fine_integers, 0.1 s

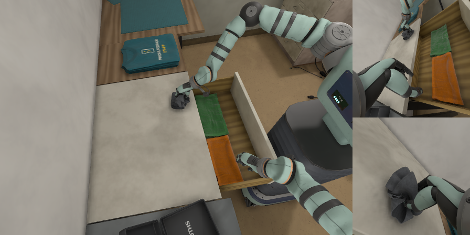R 615 -331 850, 18 -2 -98, 98 -11 18, 4, tips 13 29 103, 13 53 105, 6 37 53. L 432 79 911, 0 -1 -100, -65 76 -1, 22, tips 13 -15 105, 13 -63 105, 5 -36 62. Base. Camera 691 256 1648, -4 -51 -86, -99 16 -5
61521,-33102,85040,22391,19929,1859,362,1294,2897,10315,1286,5304,10453,559,3733,5318,43233,7927,91086,-10789,29490,-109,2237,1280,-1484,10462,1276,-6326,10507,515,-3634,6236,0,0,0

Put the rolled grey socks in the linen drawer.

61496,-33145,84468,22432,19982,1773,0,1391,3785,10008,1491,4037,10074,558,3720,5321,43299,7871,91071,-10798,29476,-79,2185,1306,-1488,10467,1274,-6334,10505,523,-3640,6164,0,-13,1
